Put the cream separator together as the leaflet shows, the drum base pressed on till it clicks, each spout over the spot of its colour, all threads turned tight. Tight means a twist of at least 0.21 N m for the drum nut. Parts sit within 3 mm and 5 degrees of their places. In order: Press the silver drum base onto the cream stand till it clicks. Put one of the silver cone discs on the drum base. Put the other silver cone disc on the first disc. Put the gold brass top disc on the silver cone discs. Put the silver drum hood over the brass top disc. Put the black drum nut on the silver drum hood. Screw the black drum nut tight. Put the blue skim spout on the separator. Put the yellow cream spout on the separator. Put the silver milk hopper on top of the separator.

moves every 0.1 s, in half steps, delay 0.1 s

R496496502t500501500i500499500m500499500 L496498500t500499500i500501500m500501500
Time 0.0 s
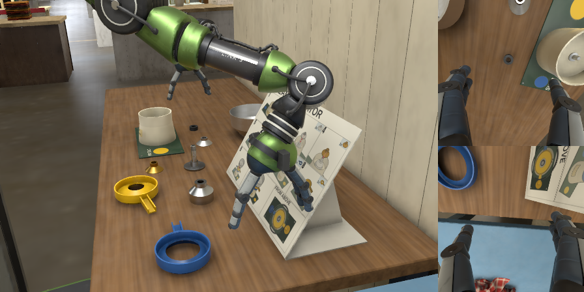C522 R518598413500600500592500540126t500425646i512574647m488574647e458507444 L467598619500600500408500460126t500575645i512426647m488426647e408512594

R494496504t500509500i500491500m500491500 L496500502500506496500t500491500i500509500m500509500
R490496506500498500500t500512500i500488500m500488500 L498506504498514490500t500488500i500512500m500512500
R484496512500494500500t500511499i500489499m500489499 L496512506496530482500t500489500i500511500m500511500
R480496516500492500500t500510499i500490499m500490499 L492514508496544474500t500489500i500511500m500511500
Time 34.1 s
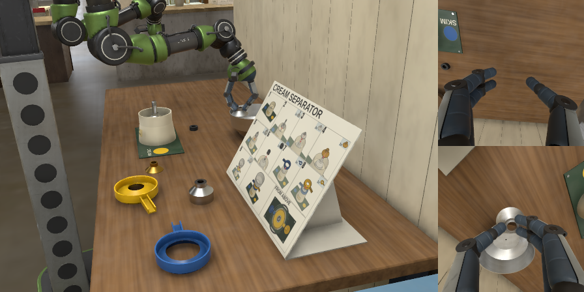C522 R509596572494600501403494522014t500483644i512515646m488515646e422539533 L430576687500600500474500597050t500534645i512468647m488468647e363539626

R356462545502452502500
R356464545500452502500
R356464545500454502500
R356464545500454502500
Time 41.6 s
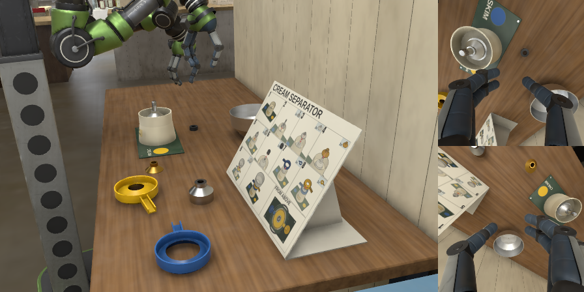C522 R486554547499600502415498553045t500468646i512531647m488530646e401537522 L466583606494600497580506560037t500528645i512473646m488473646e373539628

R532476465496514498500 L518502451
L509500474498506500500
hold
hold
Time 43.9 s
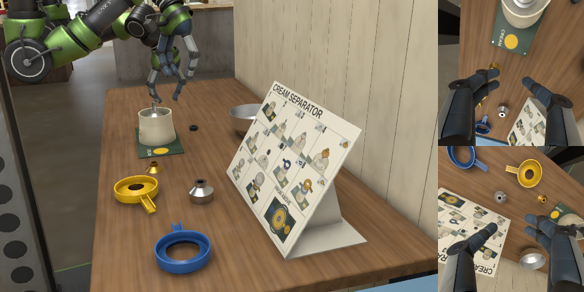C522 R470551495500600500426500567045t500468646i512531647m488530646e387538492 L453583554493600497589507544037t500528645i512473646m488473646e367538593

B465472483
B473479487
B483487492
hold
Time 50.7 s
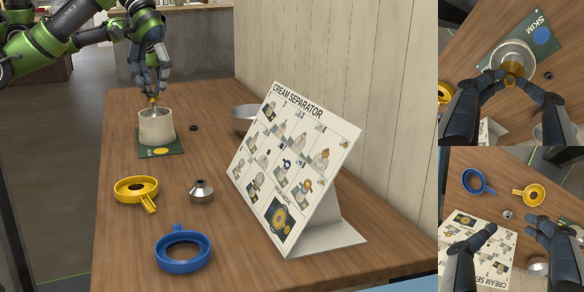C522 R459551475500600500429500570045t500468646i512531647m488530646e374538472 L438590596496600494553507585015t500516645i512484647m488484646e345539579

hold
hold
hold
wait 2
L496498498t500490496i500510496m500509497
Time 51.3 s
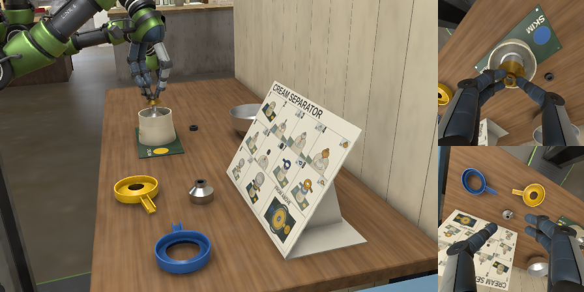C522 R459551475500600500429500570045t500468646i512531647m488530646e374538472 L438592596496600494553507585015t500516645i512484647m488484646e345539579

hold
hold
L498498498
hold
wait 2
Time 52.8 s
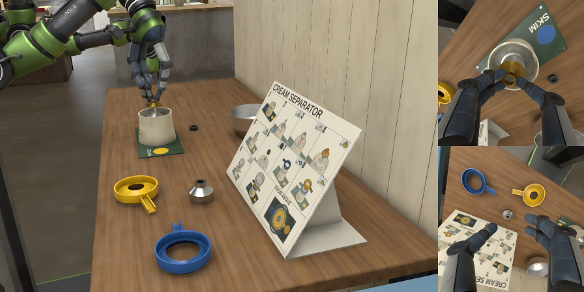C522 R459551475500600500429500570045t500468646i512531647m488530646e373538472 L438594596494599490552512584015t500516645i512484647m488484646e346539579

L498512500
L498512500
L498514498
L500514498
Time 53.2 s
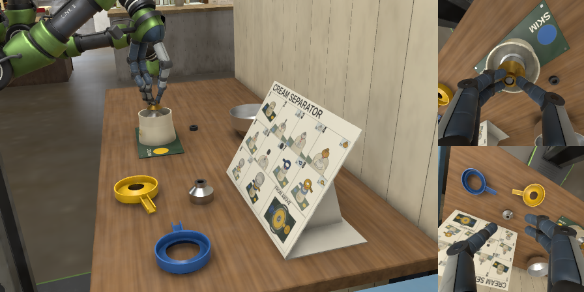C522 R459551475500600500429500570045t500468646i512531647m488530646e374538472 L438597596494599490552512584015t500516645i512484647m488484646e346539579

L498514498
L498514500
L498514500
L500514500
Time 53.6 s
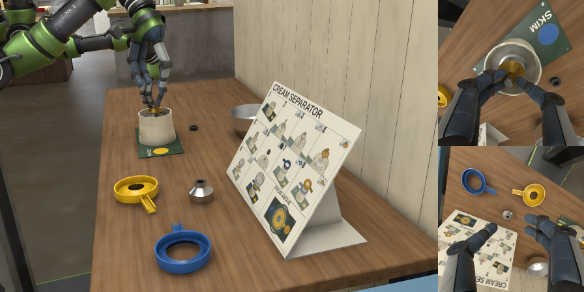C522 R459551475500600500429500570045t500468646i512531647m488530646e374538472 L438599596494599490552512584015t500516645i512484647m488484646e346539579

L500512500
L498510500
hold
L498504498
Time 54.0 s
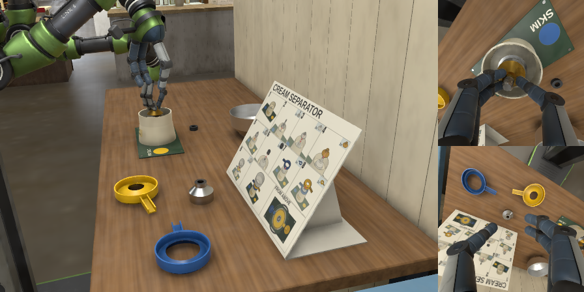C522 R459551475500600500429500570045t500468646i512531647m488530646e374538472 L438602596494599490552512584014t500516645i512484647m488484646e347539579

hold
hold
L498500500500498500500t500492497i500509497m500507498
L498498500t500496499i500504499m500503499
Lt500501500i500499500m500499500
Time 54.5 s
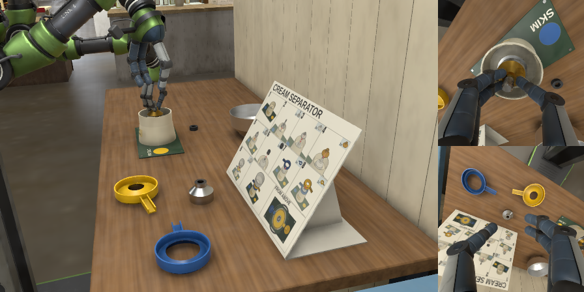C522 R459551475500600500429500570045t500468646i512531647m488530646e374538472 L438602596494599490552512584014t500516645i512484647m488484646e347539579

Lt500502500i500498500m500498500
Lt500503500i500497500m500497500
Lt500504500i500496500m500496500
Lt500507500i500493500m500493500
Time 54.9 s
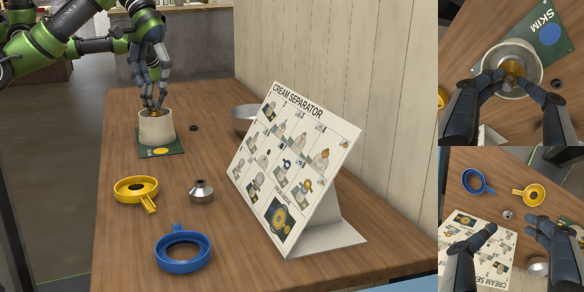C522 R459551475500600500429500570045t500468646i512531647m488530646e374538472 L438602596494599490552512585019t500518645i512482647m488482647e347539579

Lt500506500
hold
R500502500 L498494500t500502500i500499500m500498500
R506514503 L498478500
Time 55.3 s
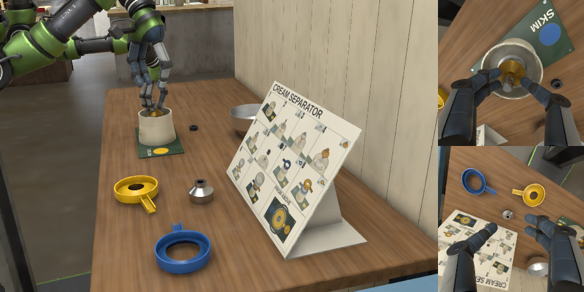C522 R459551475500600500429500570045t500468646i512531647m488530646e373538472 L438602596494599490552512585031t500524645i512476647m488476647e347539579

R515532511 L498458500
R526552516 L498438500
R536572523502498502500 L496432504500496500500t500506500i500494500m500494500
R549592527 L490440517500492500500
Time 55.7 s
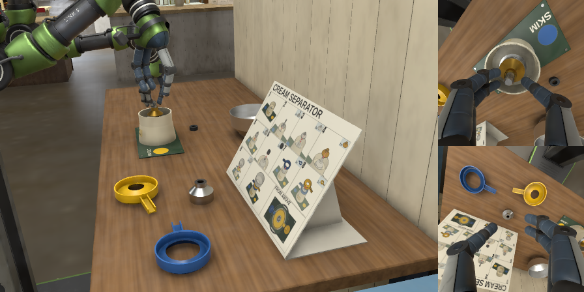C522 R461554476500600500429500570045t500468646i512531647m488530646e374538472 L438598596494599490552512585033t500526645i512475647m488475647e346539579

R557608533504496502500 L480456538502486500500t500505500
R560620534504496502500 L464474566502476500500
R560628534504496502500 L451488593504466500500
R553632531502496502500 L439500616506450497500
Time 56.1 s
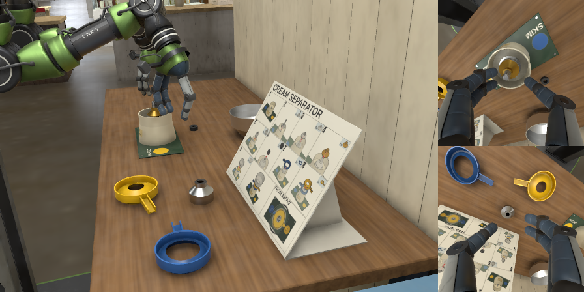C522 R471573481498600502428497569045t500468646i512531647m488530646e378539473 L436588602495599490545511588045t500532645i512469647m488470647e345539579

R545632528502496502500 L430510631508438499500
R532626521502496502500 L425514640510430499500
R521614514 L423514644510424501500
R513594507502498500500 L424514646510424501500
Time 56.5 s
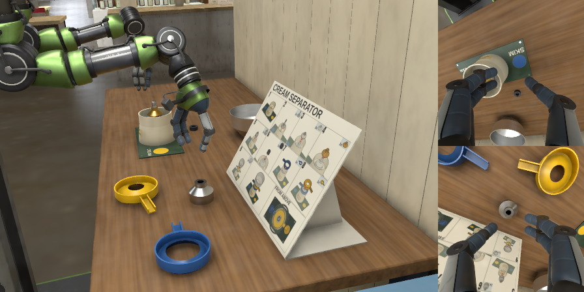C522 R479595486495600503426495567045t500468646i512531647m488530646e385539475 L425589623499600492514508599045t500532645i512469647m488469647e344539577

R506572503 L427514644510426501500
R502550500 L430514633510436503500
R500534500502500498500 L437512619508446503500
R498524500 L447510597506460503500
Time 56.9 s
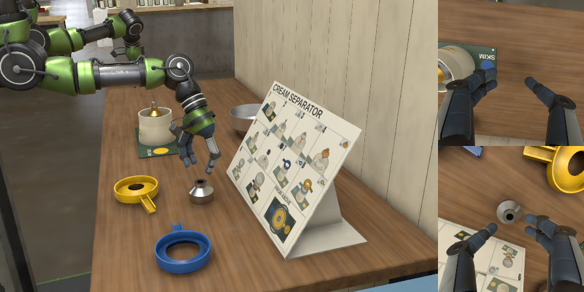C522 R481609487495600504426494566045t500468646i512531647m488530646e388539475 L413591647502600497472504596045t500532645i512469647m488469647e349539579

R498518500 L459508576504472504500
R498510498 L471504555504484502500
L481502536504490502500
L488500519
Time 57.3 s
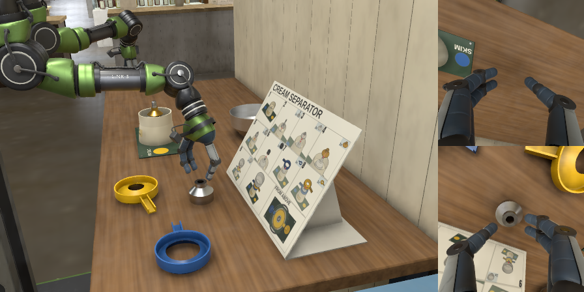C522 R481613488496600504426494566045t500468646i512531647m488530646e389539475 L406593662500600499454501589045t500532645i512469647m488469647e354539584

R498500498 L495500507
hold
L498498498500500500500
hold
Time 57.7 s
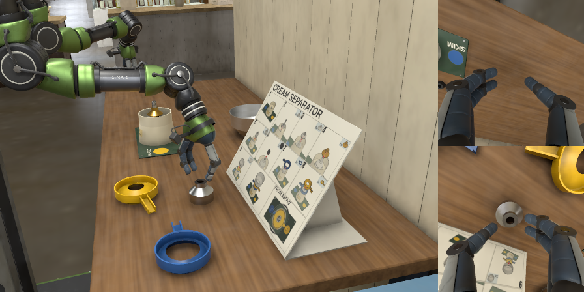C522 R481613487496600504426494566045t500468646i512531647m488530646e389539475 L404593664500600500452500588045t500532645i512469647m488469647e355539585

hold
hold
hold
R498498496
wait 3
R500516500
R502532502500498500500
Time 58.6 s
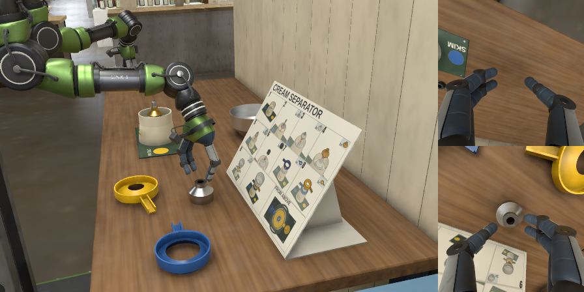C522 R481613487496600504426494566045t500468646i512531647m488530646e389539475 L404593664500600500452500588045t500532645i512469647m488469647e355539585

R502544502
R500542500500496500500t500505500i500496500m500496500
R498530498i500495500
R498514498t500505500i500495500m500496500
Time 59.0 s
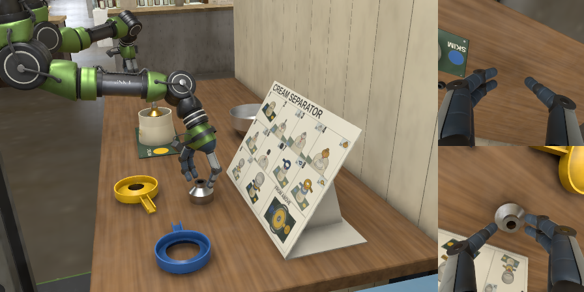C522 R482619488495600504425494566044t500469646i512530647m488530646e391539476 L404593664500600500452500588045t500532645i512469647m488469647e355539585

Rt500505500i500495500m500496500
R498500500500502500500t500505500i500495500m500496500
Rt500505500i500495500m500496500
R498498500500504500500t500501500i500495500m500496500
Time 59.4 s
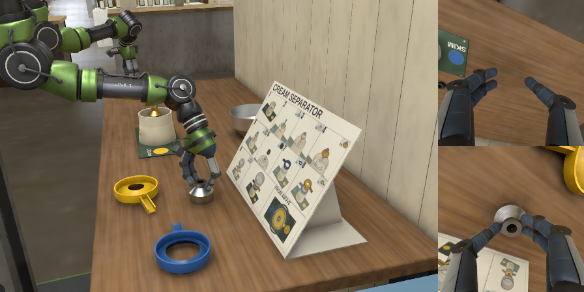C522 R482621487495600504424494565031t500476646i512524647m488525646e391539476 L404593664500600500452500588045t500532645i512469647m488469647e355539585

Rt500499500i500495500m500496500
Ri500500499m500496501
R500500498i500501500m500495501
Rt500504499i500497499m500499499
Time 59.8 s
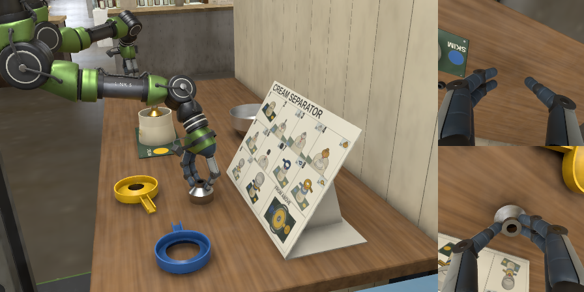C522 R482621488495600504426494566028t500476646i512521646m488521647e391539476 L404593664500600500452500588045t500532645i512469647m488469647e355539585

Rt500507498i500494499m500496498
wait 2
R498484500
R496466502500498500500t500506498i500494498m500495498
R492450517500496498500t500507498i500494498m500494498
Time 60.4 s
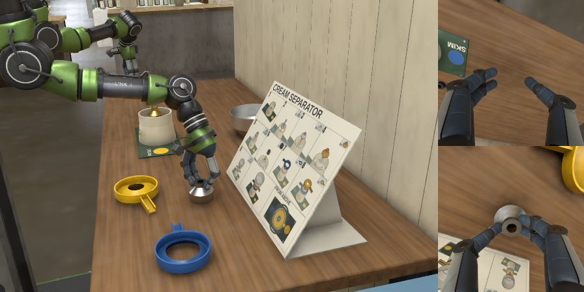C522 R482620488495600504426494566025t500478645i512520646m488520646e391539476 L404593664500600500452500588045t500532645i512469647m488469647e355539585

R483442536500492500500t500508498i500493498
R472442563500486500500m500494498
R462442588500482500500t500509497i500492498m500493498
R452444611500476500500t500510497i500491498m500492498
